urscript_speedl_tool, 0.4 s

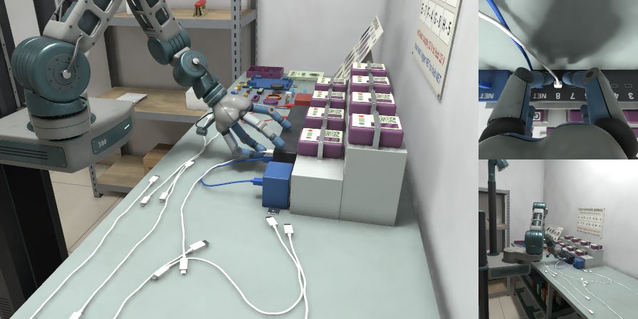R 58 423 945, 68 71 -17, 66 -50 56, 89, tips 0 -24 158, 24 0 158, 0 83 158, -87 0 158. Base. Camera 1276, 0 44 90, 100 1 0

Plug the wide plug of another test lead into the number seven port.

speedl(in_tool([-0.014, 0.014, -0.033, 0.09, 0.10, 0.01]), a=5)
rq_move(115)
set_thumb([0.000, 0.000, 0.000])
set_index([0.000, 0.000, 0.000])
set_middle([0.000, 0.000, 0.000])
set_ring([0.000, 0.000, 0.000])
set_base([0.000, 0.000, 0.000])
